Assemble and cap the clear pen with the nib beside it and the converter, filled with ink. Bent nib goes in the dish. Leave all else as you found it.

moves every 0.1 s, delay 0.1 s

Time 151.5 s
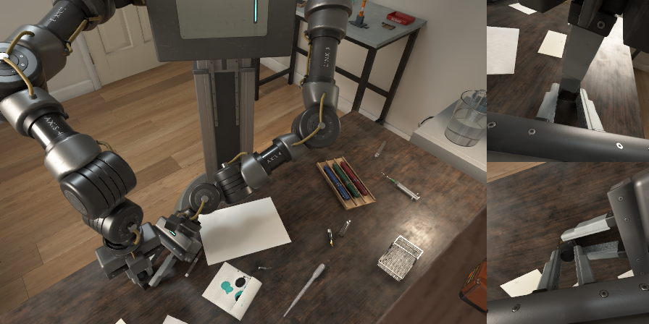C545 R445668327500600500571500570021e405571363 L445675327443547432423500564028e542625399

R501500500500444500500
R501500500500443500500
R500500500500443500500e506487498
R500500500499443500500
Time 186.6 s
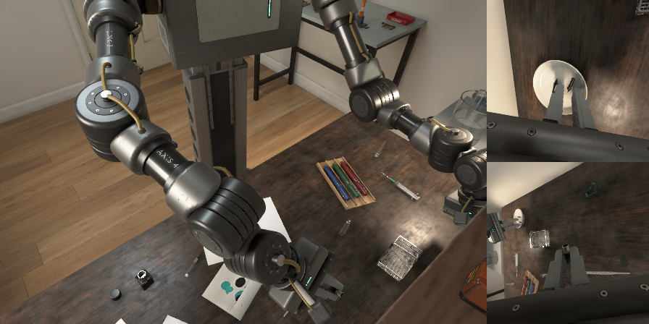C545 R541645309567573507448554434009e450578347 L634674348521594473453534582014e588627432

hold
hold
hold
hold
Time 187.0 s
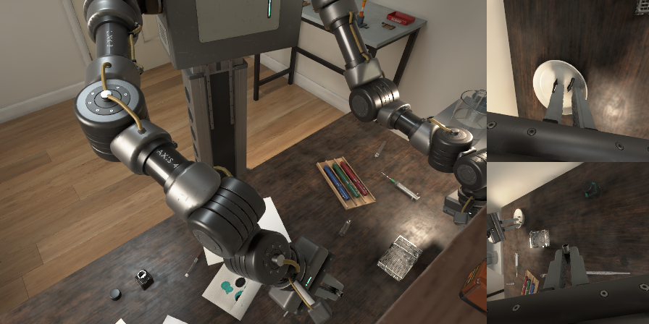C545 R541645309567573507448554434009e450578347 L634674348521594473453534582014e588627432

hold
hold
hold
hold
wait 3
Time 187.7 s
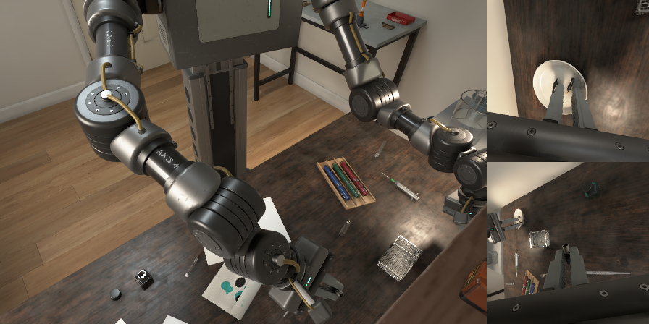C545 R541645309567573507448554434009e450578347 L634674348521594473453534582014e588627432

hold
hold
hold
hold
hold
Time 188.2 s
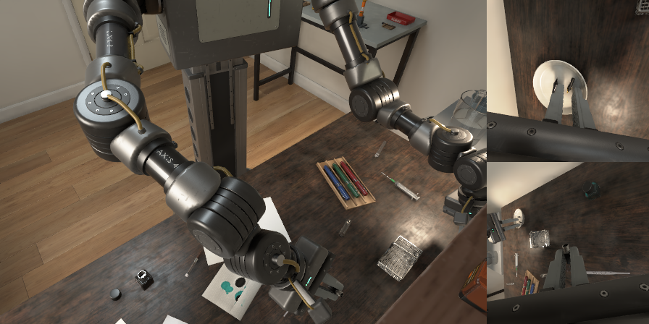C545 R541645309567573507448554434009e450578347 L634674348521594473453534582014e588627432

hold
hold
hold
hold
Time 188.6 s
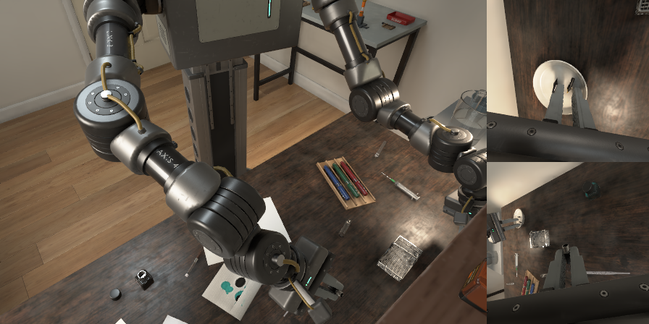C545 R541645309567573507448554434009e450578347 L634674348521594473453534582014e588627432

hold
hold
hold
hold
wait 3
